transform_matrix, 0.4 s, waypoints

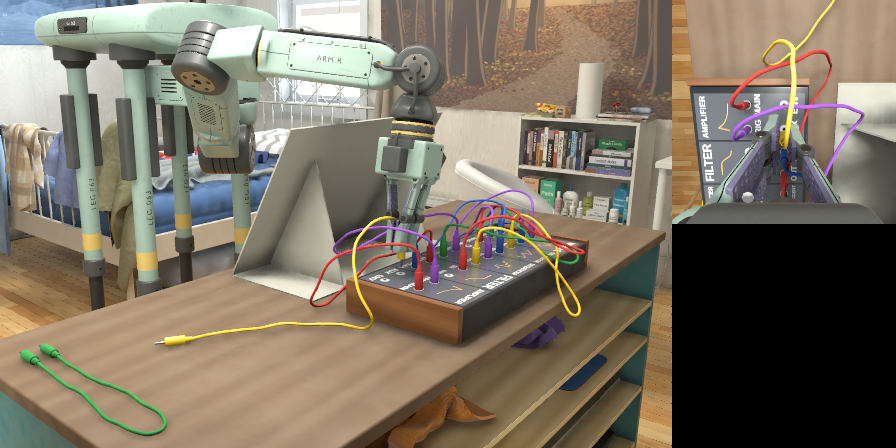R 786 -147 105, 0 -17 -98, -100 1 0, 10. Base. Camera 1338 -927 368, -64 73 -24, 76 65 0
matrix: -0.009 -1.000 -0.004 0.786 -0.985 0.010 -0.174 -0.147 0.174 0.002 -0.985 0.105; gripper: 0.010
base: 0.000 0.000 0.000

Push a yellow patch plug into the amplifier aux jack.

matrix: -0.009 -1.000 -0.004 0.786 -0.985 0.010 -0.175 -0.148 0.175 0.002 -0.985 0.100; gripper: 0.006
